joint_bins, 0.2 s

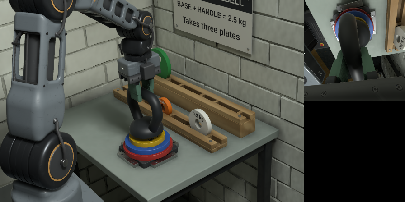R joints -26 11 114 0 55 116, 416 169 179, 1 0 -100, 100 0 1, 27. Torso joints 458. Base. Camera -205 -832 759, 48 75 -46, 81 -58 -8

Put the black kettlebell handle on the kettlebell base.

128 129 127 129 127 202 0 128 128 128 128
